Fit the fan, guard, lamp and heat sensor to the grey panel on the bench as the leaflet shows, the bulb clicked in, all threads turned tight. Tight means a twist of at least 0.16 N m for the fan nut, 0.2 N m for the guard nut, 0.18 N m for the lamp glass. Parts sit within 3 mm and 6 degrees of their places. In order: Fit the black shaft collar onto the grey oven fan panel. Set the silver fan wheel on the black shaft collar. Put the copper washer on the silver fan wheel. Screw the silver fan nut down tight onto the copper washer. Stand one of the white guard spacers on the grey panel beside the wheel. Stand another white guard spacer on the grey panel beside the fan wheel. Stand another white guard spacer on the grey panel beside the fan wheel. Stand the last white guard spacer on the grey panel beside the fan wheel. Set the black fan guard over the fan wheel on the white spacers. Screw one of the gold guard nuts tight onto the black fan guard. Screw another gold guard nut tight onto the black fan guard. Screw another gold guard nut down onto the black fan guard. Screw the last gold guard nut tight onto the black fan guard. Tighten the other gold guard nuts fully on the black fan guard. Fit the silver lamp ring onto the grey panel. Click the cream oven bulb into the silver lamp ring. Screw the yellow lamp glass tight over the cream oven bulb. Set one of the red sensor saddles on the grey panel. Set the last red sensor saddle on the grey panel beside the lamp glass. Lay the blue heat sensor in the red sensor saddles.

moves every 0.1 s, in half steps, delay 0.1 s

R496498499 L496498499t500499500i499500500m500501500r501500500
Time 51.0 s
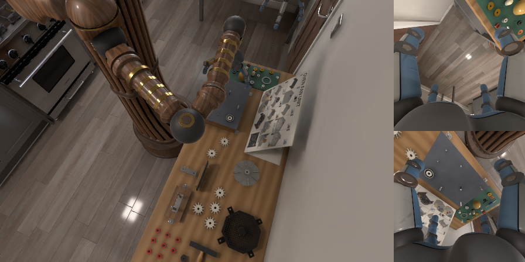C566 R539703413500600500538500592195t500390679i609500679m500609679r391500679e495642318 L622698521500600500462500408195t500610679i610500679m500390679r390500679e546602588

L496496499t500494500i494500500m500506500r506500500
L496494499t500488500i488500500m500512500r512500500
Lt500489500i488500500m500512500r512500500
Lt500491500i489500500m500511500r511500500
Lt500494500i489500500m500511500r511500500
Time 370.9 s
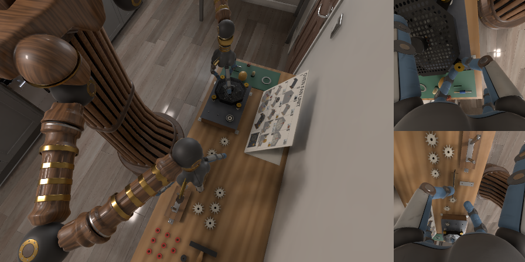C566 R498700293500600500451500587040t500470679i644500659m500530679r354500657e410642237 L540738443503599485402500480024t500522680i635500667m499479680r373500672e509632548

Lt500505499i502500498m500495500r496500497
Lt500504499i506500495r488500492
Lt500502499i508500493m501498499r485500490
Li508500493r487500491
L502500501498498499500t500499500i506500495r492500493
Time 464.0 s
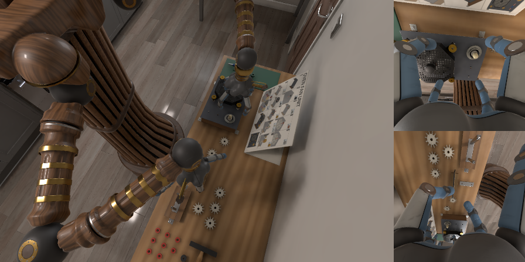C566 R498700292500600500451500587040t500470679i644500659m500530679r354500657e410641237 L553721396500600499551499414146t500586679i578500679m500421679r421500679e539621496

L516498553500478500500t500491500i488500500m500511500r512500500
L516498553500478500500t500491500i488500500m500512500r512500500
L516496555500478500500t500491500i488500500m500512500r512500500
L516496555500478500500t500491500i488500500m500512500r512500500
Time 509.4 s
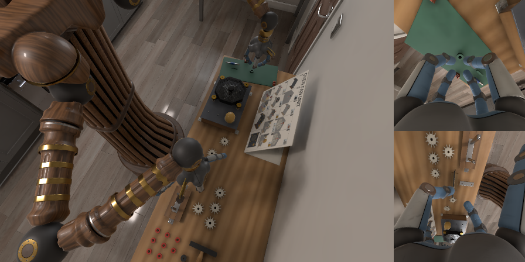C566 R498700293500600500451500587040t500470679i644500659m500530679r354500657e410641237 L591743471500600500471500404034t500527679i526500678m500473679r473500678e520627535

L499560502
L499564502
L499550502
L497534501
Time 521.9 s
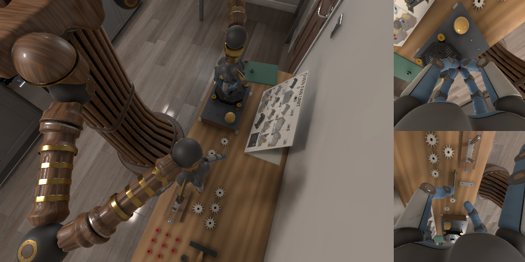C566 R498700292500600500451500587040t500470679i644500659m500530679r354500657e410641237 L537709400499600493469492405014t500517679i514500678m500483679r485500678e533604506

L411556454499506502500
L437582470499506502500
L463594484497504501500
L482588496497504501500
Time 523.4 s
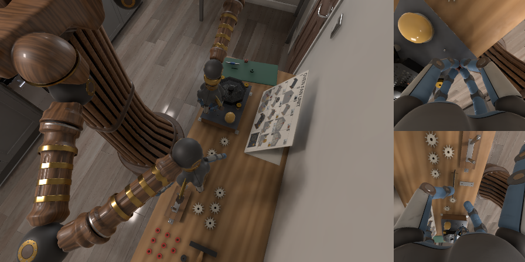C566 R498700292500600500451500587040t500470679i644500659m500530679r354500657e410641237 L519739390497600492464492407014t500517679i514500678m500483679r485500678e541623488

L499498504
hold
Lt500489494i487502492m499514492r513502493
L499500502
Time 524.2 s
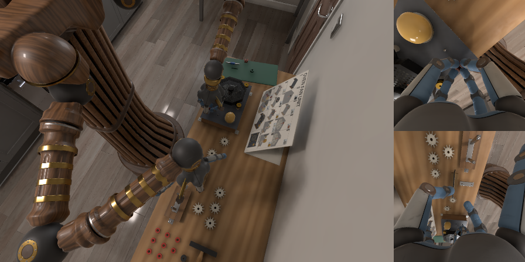C566 R498700292500600500451500587040t500470679i644500659m500530679r354500657e410641237 L519740390497600493463492407014t500517679i513501678m500483678r485500678e541624488

L497510501
L497510501
L499510504
L499510504
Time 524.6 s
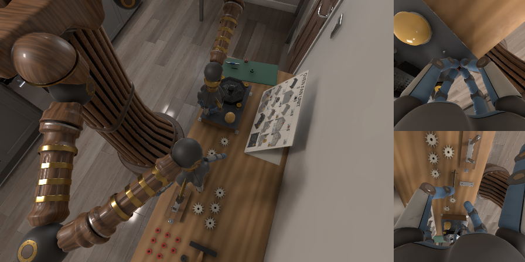C566 R498700292500600500451500587040t500470679i644500659m500530679r354500657e410641237 L519742390497600493463492407014t500517679i513501678m500483678r485500678e541626487

hold
L499500502
Li488503493
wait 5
Lt500493496i493502496m500508496r508501496
Lt500499499i499500499m500501499r501500499
Lt500501500i501500500m500499500r499500500
Lt500501500i501500500m500499500r499500500
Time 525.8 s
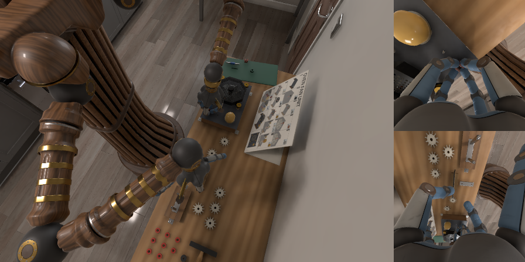C566 R498700292500600500451500587040t500470679i644500659m500530679r354500657e410641237 L519743391497600493463492407017t500518679i515501678m500482679r484500679e541627487

Lt500502500i502500500m500498500r498500500
Lt500502500i503500500m500498500r498500500
Lt500504500i504500500m500496500r496500500
Lm500497500r496500500
Li504500500m500499500
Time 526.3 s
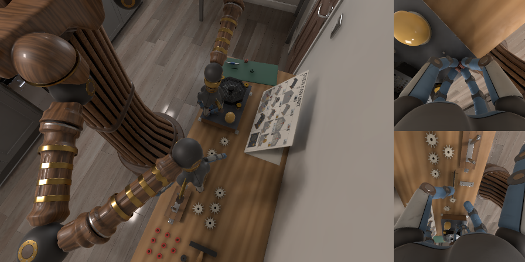C566 R498700292500600500451500587040t500470679i644500659m500530679r354500657e410641237 L519743390497600493463492407025t500522679i518501678m500478679r480500679e541627487

Lt500500499
L497490501i503500500
L497468501
L499446502503500499500
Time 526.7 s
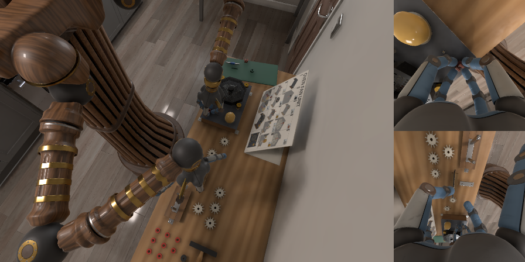C566 R498700292500600500451500587040t500470679i644500659m500530679r354500657e410641237 L519741390497600493463492407024t500522679i521501678m500478679r478500679e541625487

L497430501508500496500m500499500
L497426501510500495500
L497434501508500496500
L497452501507500498500
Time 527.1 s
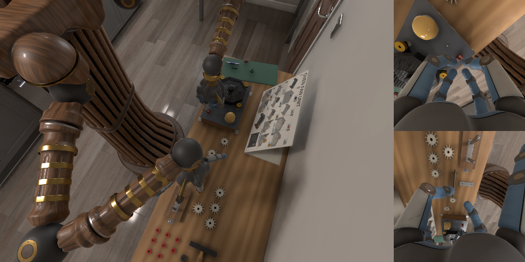C566 R498700292500600500451500587040t500470679i644500659m500530679r354500657e410641237 L519727390500600497463498407025t500522678i522501678m500478679r478500679e540615485

L499476504
L499494502
hold
hold
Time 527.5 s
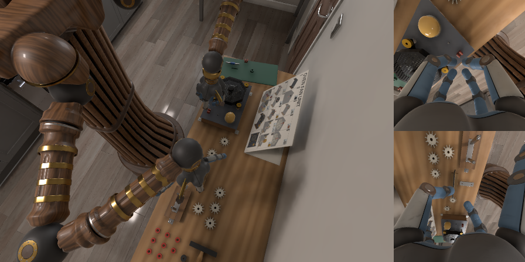C566 R498700292500600500451500587040t500470679i644500659m500530679r354500657e410641237 L519723390500600500463500407025t500522678i522501678m500477679r478500679e540611484

hold
Li501499501r499500500
Lt500509504i513499505m500492504r487500505
Lt500534509i539500510m500466508r455500510
Lt500560507i586500500m500436506r414500501
Lt500569499i607500477m500425498r395500479
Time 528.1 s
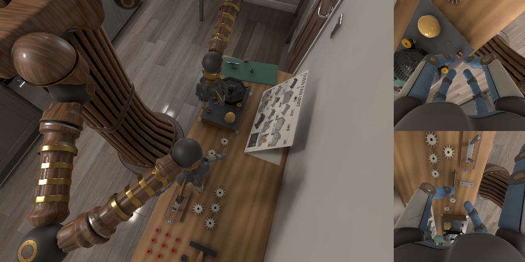C566 R498700292500600500451500587040t500470679i644500659m500530679r354500657e410641237 L519723390500600500463500407045t500533683i534500684m500468683r465500684e540611484

Lt500555492i583500473m500442492r418499470
Lt500532492
Li516500489r484500487
Li508500493r491500493
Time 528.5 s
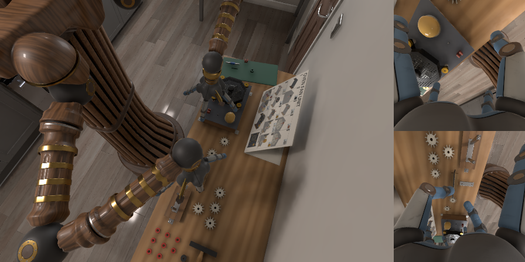C566 R498700292500600500451500587040t500470679i644500659m500530679r354500657e410641237 L519723390500600500463500407191t500606681i638500664m500395680r364500666e540611484

hold
L499498504t500496500m500502500r493500494
L504498512500502500500t500488500m500508500r495500495
L512498524500504500500t500488500m500512500
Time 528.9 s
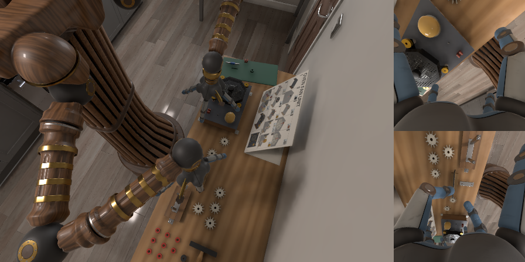C566 R498700292500600500451500587040t500470679i644500659m500530679r354500657e410641237 L519723391500600500463500407195t500608679i645500658m500392679r357500661e540610485

L522498538498510499500t500490500m500512500
L528498551498516499500t500494500m500511500
L533498561500518500500t500495500m500512500
L537496567500520500500t500495499m500512500
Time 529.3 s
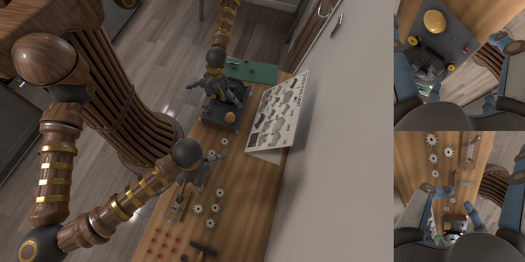C566 R498700292500600500451500587040t500470679i644500659m500530679r354500657e410641237 L524723398500600499456500410170t500596679i646500657m500405679r359500662e538609492

L542496569500522500500t500494499m500512500
L542496571501524498500t500493500m500512500
L542498571501524498500t500492500m500512500
L542498571500522500500t500492500m500512500
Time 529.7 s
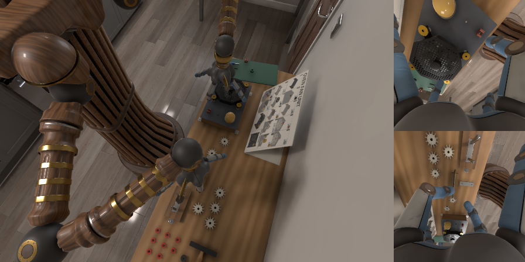C566 R498700292500600500451500587040t500470679i644500659m500530679r354500657e410641237 L534722414501600499439500421146t500587679i646500657m500422679r359500662e531606511

L542496571500522500500t500492500m500512500
L542496571500522500500t500492500m500512500
L542498571500522500500t500491500m500512500
L542498571501522498500t500491500m500512500
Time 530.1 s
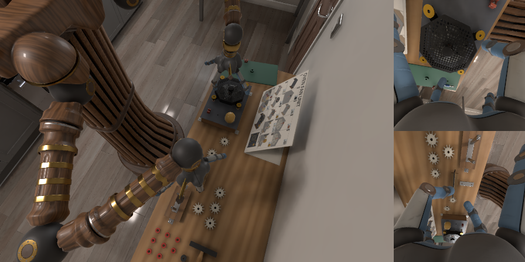C566 R498700292500600500451500587040t500470679i644500659m500530679r354500657e410641237 L542722428500600499428499431125t500578679i646500657m500434679r359500662e526605521

L542496571503522499500t500490500m500512500
L542496571502522501500t500488500m500512500
L542498571500522500500t500488500m500512500
L542498569501522498500t500488500m500512500
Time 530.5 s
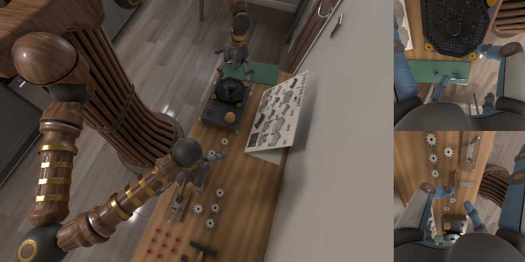C566 R498700293500600500451500587040t500470679i644500659m500530679r354500657e410641237 L553721445500600499416499446095t500564679i646500657m500450679r359500662e517605534

L541496569501522498500t500488500m500513500
L540496570500522500500t500488500m500513500
L542498571500522500500t500488500m500513500
L542498569501522498500t500488500m500513500
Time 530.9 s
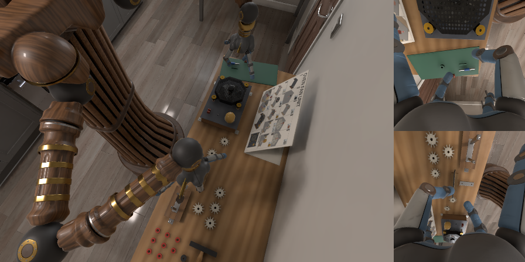C566 R498700293500600500451500587040t500470679i644500659m500530679r354500657e410641237 L563721460500600499408499462065t500549679i646500657m500464679r359500662e511606541

L541496569501522498500t500488500m500506500
L541498569501522498500t500488500m500507499
L541502569502522501500t500488500
L541510569502522501500t500488500
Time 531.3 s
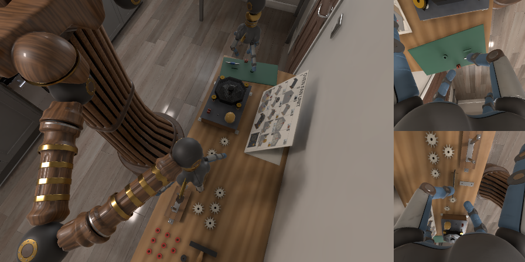C566 R498700293500600500451500587040t500470679i644500659m500530679r354500657e410641237 L572721475500600499402500478040t500534679i646500657m500474679r359500662e506608546

L538524563501522498500t500498499i499500501m500506498r495500496
L534538558501522498500t500499500i501500500m501500500r495500495
L526548546501522498500t500498500m500501500
L518554532501520498500t500493498i498500502m500504498r498500498
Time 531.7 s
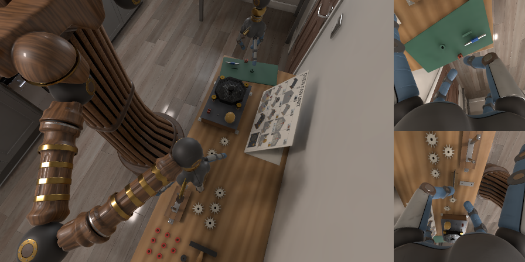C566 R498700293500600500451500587040t500470679i644500659m500530679r354500657e410641237 L580727489499600499400499495030t500528679i646500657m500478678r358500661e505616549

L510554519501518498500t500499500i499500500m500499501r496500496
L505550510501514498500t500499500m500498501r497500497
L500542504501510498500r497500497
L497534501501508498500r497500497
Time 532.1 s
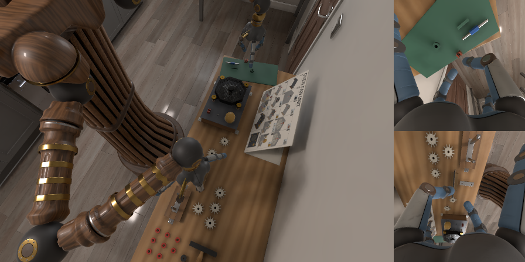C566 R498700293500600500451500587040t500470679i644500659m500530679r354500657e410641237 L583739493500600499400500508027t500524678i645500658m500477679r360500663e507624549

L497524501i501500500r493500494
L498516499i500500501
L498508499i500500501
Lr497500497
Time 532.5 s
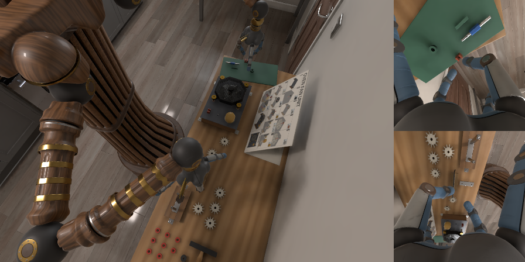C566 R498700293500600500451500587040t500470679i644500659m500530679r354500657e410641237 L583744492500600499401500511028t500524679i646500657m500477679r356500659e507626549

hold
hold
hold
hold
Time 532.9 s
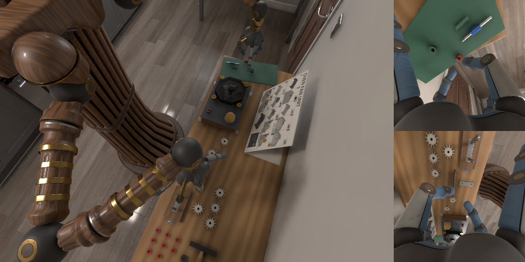C566 R498700293500600500451500587040t500470679i644500659m500530679r354500657e410641237 L583744493500600499401500511028t500524679i646500658m500476679r354500658e507626549

hold
L496498499
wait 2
L498518499
L498536499502498501500
